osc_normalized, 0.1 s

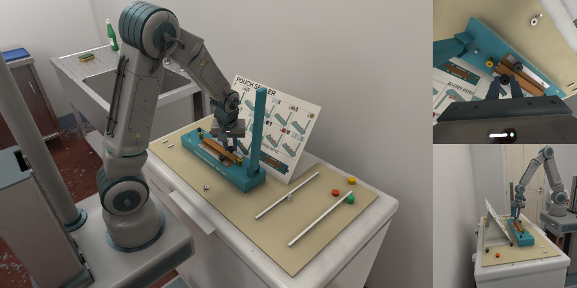R 473 69 128, 18 14 -97, -70 72 -3, 21. Base. Camera -73 -601 764, 48 66 -58, 78 -62 -6

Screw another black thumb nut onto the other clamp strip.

[0.063, 0.029, -0.024, -0.015, 0.027, 0.008, 0.75, 0.000, 0.000, 0.000]
